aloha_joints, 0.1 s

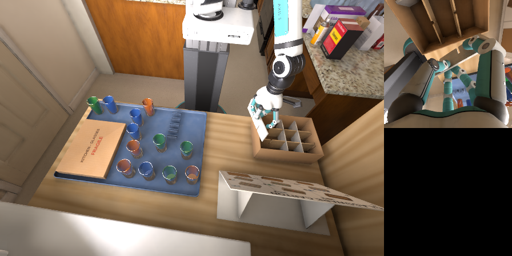R joints -33 37 108 -1 35 107, 488 277 971, 0 -1 -100, 30 -95 1, 4, tips 0 -6 145, 55 -18 147, 7 10 145, -7 10 145, -54 -18 147. Torso joints 806. Base. Camera 986 47 1552, -56 -6 -83, -14 99 2
[-0.580, 0.646, 1.881, -0.020, 0.619, 1.862, 0.02, 0.000, -0.006, 0.145, 0.055, -0.018, 0.147, 0.007, 0.010, 0.145, -0.007, 0.010, 0.145, -0.054, -0.018, 0.147, 0.806, 0.000, 0.000, 0.000]

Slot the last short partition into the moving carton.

[-0.643, 0.713, 1.745, -0.001, 0.682, 2.088, 0.00, 0.000, 0.004, 0.140, 0.054, -0.017, 0.147, 0.004, 0.005, 0.142, -0.002, 0.004, 0.142, -0.055, -0.018, 0.147, 0.806, 0.000, 0.000, 0.000]
